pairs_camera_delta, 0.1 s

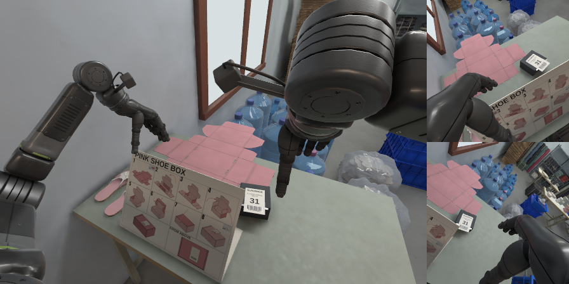R 130 43 353, 0 82 57, 44 -51 74, 96, tips 15 -12 123, 21 106 124, 4 106 125, -13 107 122, -28 104 102. L -181 4 592, 17 96 23, -53 29 -80, 96, tips 15 12 123, 21 -106 124, 4 -106 125, -13 -107 122, -28 -104 102. Base. Head 26 35. Camera 697, 0 -82 -57

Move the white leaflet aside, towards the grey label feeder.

R: position x=+0 y=+0 z=+0 | L: position x=+33 y=+5 z=+11 rotation rx=-5.1 ry=+1.4 rz=-0.3
